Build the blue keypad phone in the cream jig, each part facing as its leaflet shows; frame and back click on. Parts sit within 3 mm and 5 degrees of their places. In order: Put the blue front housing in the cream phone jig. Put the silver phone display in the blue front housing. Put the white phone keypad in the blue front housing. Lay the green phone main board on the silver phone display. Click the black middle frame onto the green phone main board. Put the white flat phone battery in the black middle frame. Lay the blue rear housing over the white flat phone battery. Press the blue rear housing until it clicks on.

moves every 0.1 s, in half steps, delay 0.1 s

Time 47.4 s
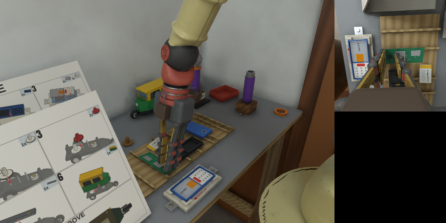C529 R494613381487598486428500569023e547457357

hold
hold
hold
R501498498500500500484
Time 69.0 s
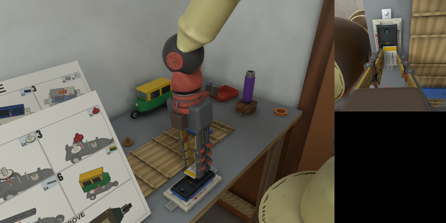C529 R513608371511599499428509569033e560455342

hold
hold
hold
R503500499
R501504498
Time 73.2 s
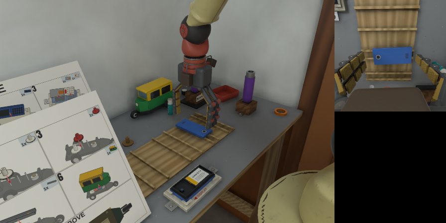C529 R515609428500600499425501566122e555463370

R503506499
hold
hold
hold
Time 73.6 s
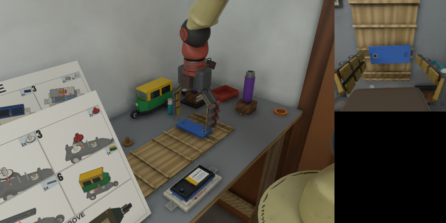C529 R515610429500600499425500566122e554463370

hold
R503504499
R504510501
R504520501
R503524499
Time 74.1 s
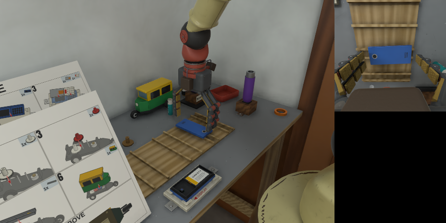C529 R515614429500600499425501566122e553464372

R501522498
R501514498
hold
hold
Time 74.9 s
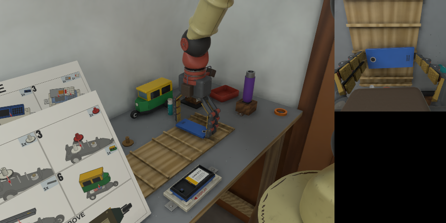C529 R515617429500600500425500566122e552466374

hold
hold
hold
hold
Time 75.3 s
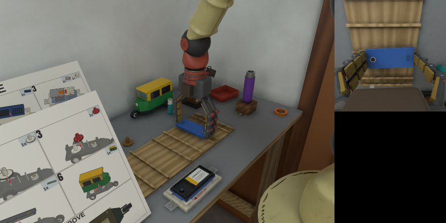C529 R515617429500600500425500566113e552466374

R503496499500500500492
hold
hold
R501498498
hold
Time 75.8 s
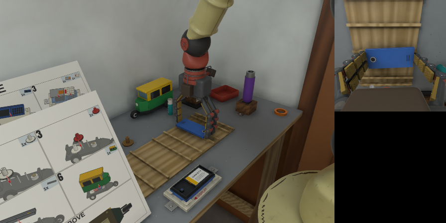C529 R515617429500600500425500566113e552466374

hold
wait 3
R503480499
R502462497500504500500
R500450476502518501500
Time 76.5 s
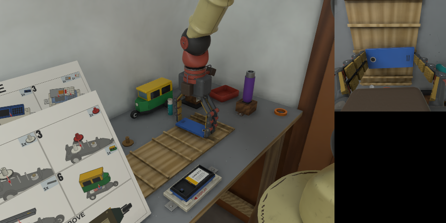C529 R515612428500600500427500568113e553464372

R498450450502536501500
R493462418503558502500
R491482395502576504500
R491496385503582507500
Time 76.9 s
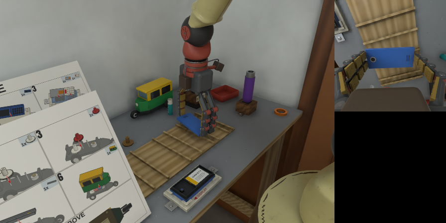C529 R514606413499600504459496591113e559458357

R491498385501582506500
R490498387500582507500
R493498389499580509500
R493500393500578510500
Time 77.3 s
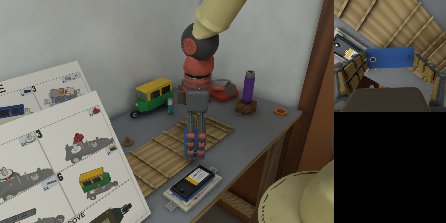C529 R512606389497600508519492598113e565455343

R492500398499574509500
R492504408499566509500
R496512425497554508500
R497518447497538508500
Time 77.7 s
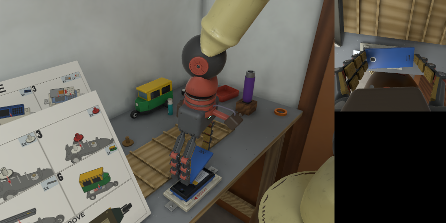C529 R511608370496599512563493577113e569454336

R498516474497518505500
R500512493
hold
R502500501500500500500
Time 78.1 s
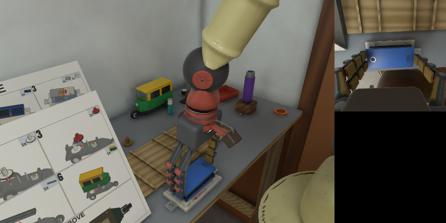C529 R511611367495599511569496572113e567455336

R503498499
hold
hold
R503502499501500498500
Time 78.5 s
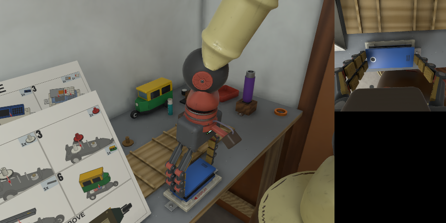C529 R511611367495599511569496572113e567455336

R504506501501500496500
R503508499
R502506501
R505502503
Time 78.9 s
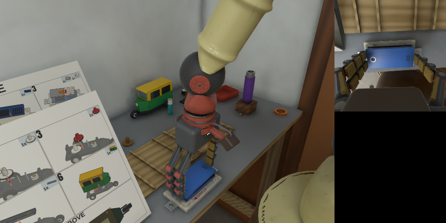C529 R511613367497599511569494572113e564456337

R505498506499500502500
R504500505495500504500
R501502503491500503500
R501504503488500497500
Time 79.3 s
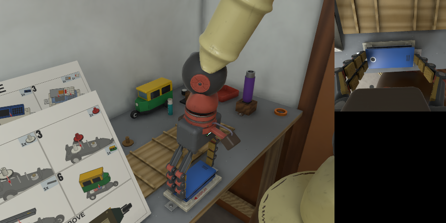C529 R511614368495600507569498572113e564456339

R499504502486500488500
R500502500490500490500
hold
hold
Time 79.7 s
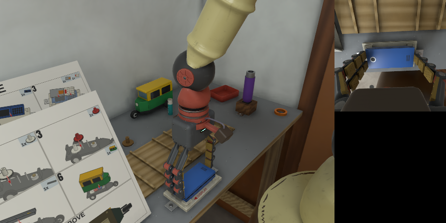C529 R511614368501600500569499572113e559457342

R503498499502500501500
R504500498502500501510
R504498498501500503507
hold
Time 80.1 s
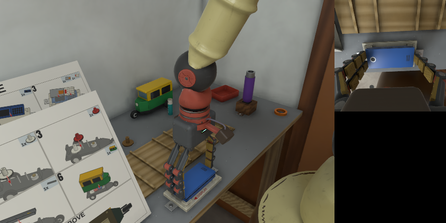C529 R511615368500600501569499572114e560456341

R503498499500500500500
hold
hold
R503494499
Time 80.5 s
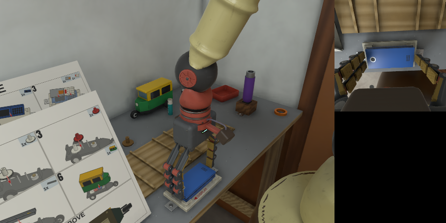C529 R511615368500600501569499572120e560456341

R503482499
R503470499
R503476499
R503490499
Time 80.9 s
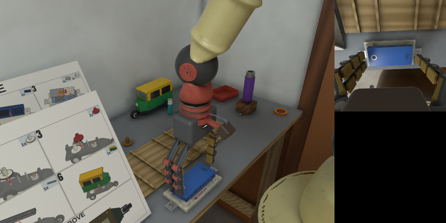C529 R511611368500600501569500572120e564455339

hold
R500498500500500500474
hold
hold
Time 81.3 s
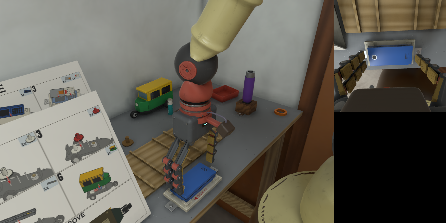C529 R510611368500600501569499572120e563455339

hold
hold
hold
hold
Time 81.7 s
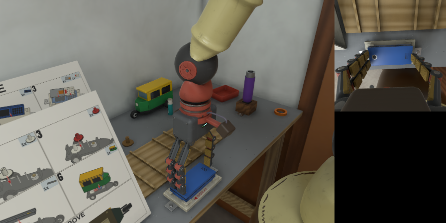C529 R511611368500600501569499572094e563455339

hold
R503498499
R503504499
R503510499
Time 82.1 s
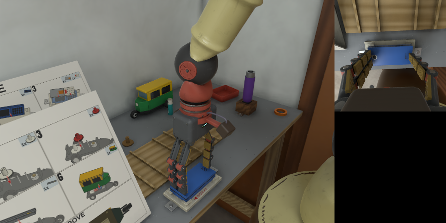C529 R511611368500600501569499572094e563455340

R503514499
R503518499
R503522499500500500497
R503522499
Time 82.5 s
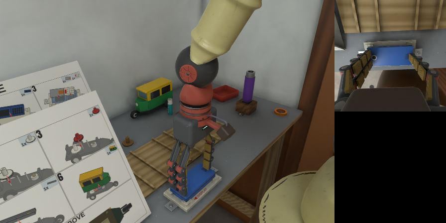C529 R511612368500600501569500572097e561456341

R503522499
R503518499
R503504499500500500494
R503492499500500500526
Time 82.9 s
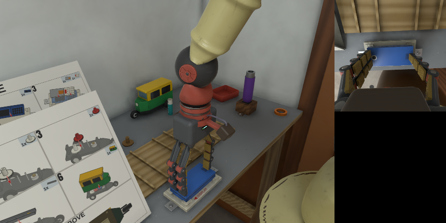C529 R511612368500600500569500572093e562456340

R503490499
hold
hold
hold
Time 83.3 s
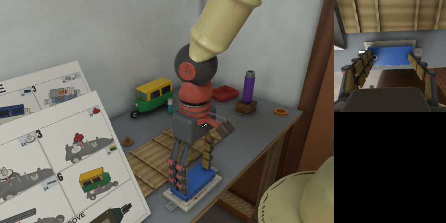C529 R511611368500600501569500572093e563456340

hold
hold
hold
hold
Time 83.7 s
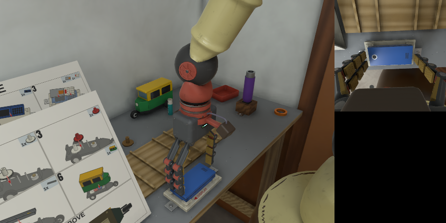C529 R511611368500600501569500572122e563456340

hold
R503500499
R503508499
R503516499
R503514499
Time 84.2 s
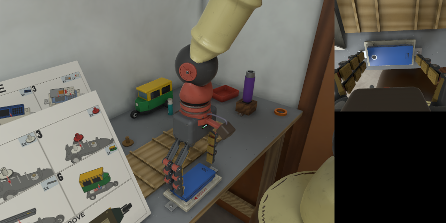C529 R511613368500600500569500572122e561456341

R503508499
hold
R503498499
R502496501500500500486
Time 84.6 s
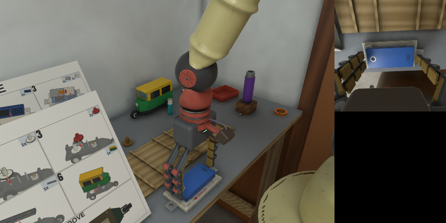C529 R511615368500600500569500572122e560457341

hold
hold
hold
hold
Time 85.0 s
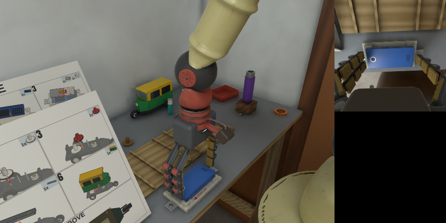C529 R511615368500600500569499572122e560457342

hold
hold
hold
hold
hold
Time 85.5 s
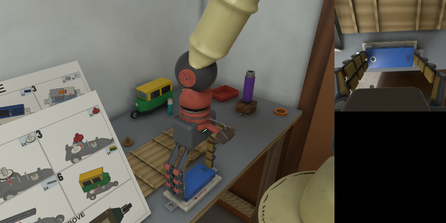C529 R511615368500600500569499572113e560457342

hold
R503498499500500500492
hold
R503494499
R503492499
R503492499
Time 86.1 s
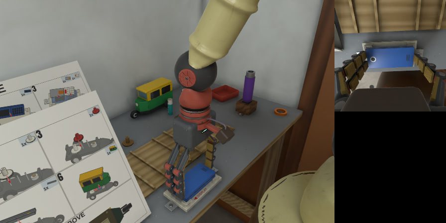C529 R511614368500600500569499572113e560456341

hold
hold
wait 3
R501498498
R501502498500500500510
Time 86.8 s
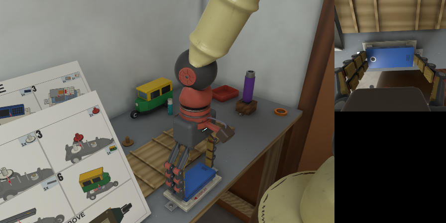C529 R511614368500600500569499572113e560456341

R503502499500500500507
hold
hold
hold
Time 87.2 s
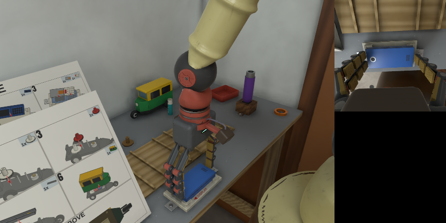C529 R511615368501600500569499572120e560457341

hold
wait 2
R503482499
R503462499
R503436499
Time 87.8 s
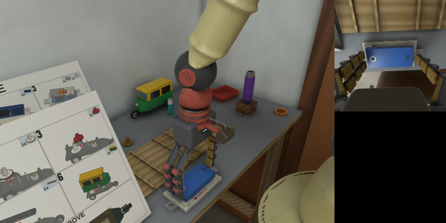C529 R511611368500600501569499572120e563456340

R503416499
R501406498
R501408498500500500500
R502428501
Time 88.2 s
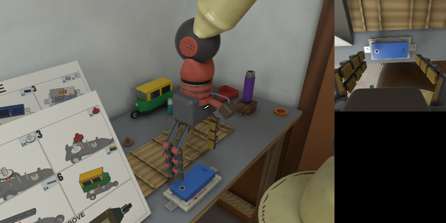C529 R511595367500600501569499572120e579453331

R502452501
R500476500
hold
hold
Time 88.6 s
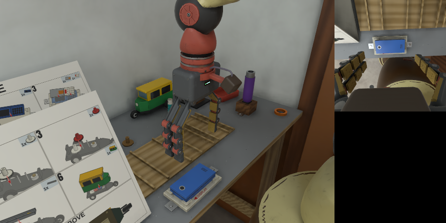C529 R511587368500600501569499572120e583453329

hold
hold
hold
hold
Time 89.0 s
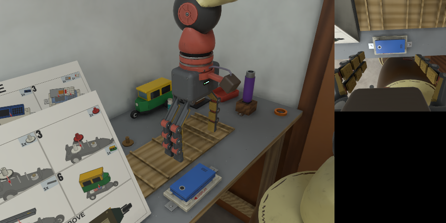C529 R511587368500600501569499572120e583453329

hold
hold
hold
hold
